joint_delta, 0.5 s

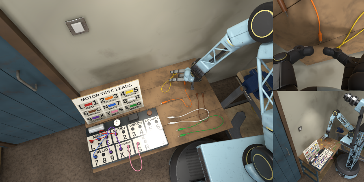R joints -3 47 9 122 -114 11 50, 654 98 68, 28 -2 -96, 31 95 7, 22, tips 0 -24 158, 30 125 157, 0 22 160, -30 123 159. Torso joints 522. Camera 108 483 1172, 42 0 -91, -14 -99 -6

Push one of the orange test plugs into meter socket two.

R508503507498492503503501t500500500i500500500m500500500r500502498
